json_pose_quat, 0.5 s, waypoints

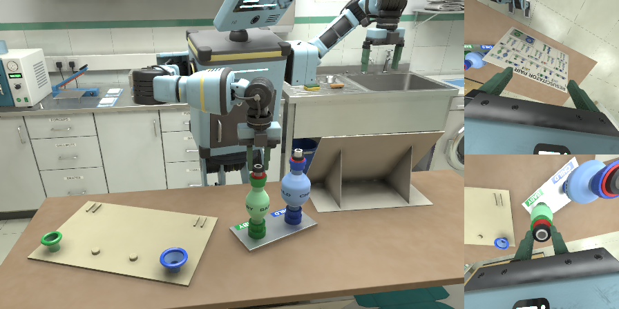R 503 -101 253, 0 0 -100, 23 97 0, 34. L 340 391 461, 0 0 -100, 0 100 0, 110. Base. Camera 1298 -424 700, -86 27 -43, 30 95 -1
{"right": {"position": [0.503, -0.101, 0.253], "rotation": [0.001, -0.115, -0.993, -0.002], "gripper": 0.034}, "left": {"position": [0.340, 0.391, 0.461], "rotation": [0.001, 0.000, -1.000, -0.001], "gripper": 0.110}, "base": [0.000, 0.000, 0.000]}

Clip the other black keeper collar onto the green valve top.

{"right": {"position": [0.503, -0.101, 0.240], "gripper": 0.024}, "left": {"position": [0.340, 0.391, 0.460]}}
